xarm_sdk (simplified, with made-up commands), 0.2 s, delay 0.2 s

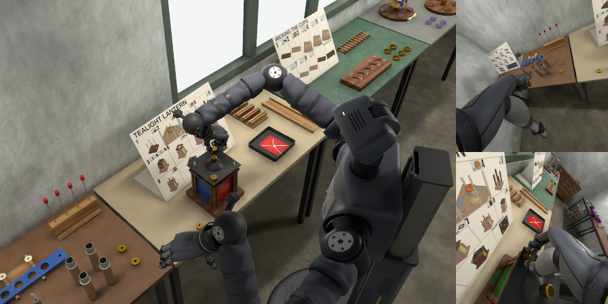R 548 -218 187, 0 -1 -100, -48 -88 1, 16, tips 13 30 125, 24 61 126, 6 61 125, -10 43 56, -22 42 51. L 442 344 348, 0 0 -100, -100 0 0, 96, tips 15 12 123, 21 -106 124, 4 -106 125, -13 -107 122, -28 -104 102. Base. Camera 205 870 1287, 18 -69 -70, -97 -26 0
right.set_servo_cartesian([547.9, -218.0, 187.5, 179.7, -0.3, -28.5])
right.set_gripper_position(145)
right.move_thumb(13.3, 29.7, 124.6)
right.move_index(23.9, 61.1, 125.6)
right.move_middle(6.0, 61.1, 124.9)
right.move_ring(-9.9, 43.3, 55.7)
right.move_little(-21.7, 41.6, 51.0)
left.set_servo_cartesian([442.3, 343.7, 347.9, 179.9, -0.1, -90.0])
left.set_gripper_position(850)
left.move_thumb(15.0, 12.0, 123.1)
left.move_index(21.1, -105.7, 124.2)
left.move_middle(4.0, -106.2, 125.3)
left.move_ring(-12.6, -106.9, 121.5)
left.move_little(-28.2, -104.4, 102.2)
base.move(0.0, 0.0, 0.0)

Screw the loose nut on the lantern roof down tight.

right.set_servo_cartesian([548.0, -219.7, 187.1, 179.9, 0.0, -7.3])
right.set_gripper_position(202)
right.move_thumb(13.1, 25.8, 124.2)
right.move_index(23.9, 65.2, 125.3)
right.move_middle(5.9, 65.2, 124.8)
right.move_ring(-10.2, 42.8, 55.8)
right.move_little(-21.1, 41.2, 51.4)
left.set_servo_cartesian([442.3, 343.3, 347.9, 179.9, 0.0, -90.0])
base.move(0.0, 0.1, 0.0)
